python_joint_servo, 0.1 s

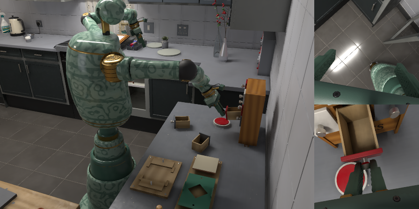R joints 100 33 -123 91 -149 80 -91, 593 -273 105, 49 -36 -79, -60 -80 0, 14. L joints 54 113 -33 129 132 -90 52, 330 439 327, 34 -1 -94, -1 -100 1, 110. Torso joints 384. Base. Camera -78 -1383 807, 24 86 -46, 96 -28 -2
right.servo_j([1.751, 0.569, -2.150, 1.594, -2.607, 1.400, -1.589])
right.gripper.move(0.014)
left.servo_j([0.940, 1.968, -0.582, 2.252, 2.296, -1.576, 0.900])
left.gripper.move(0.110)
torso.move(0.384)
base.move(0.000, 0.000, 0.000)

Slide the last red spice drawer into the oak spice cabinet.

right.servo_j([1.761, 0.589, -2.107, 1.512, -2.461, 1.350, -1.731])
right.gripper.move(0.000)
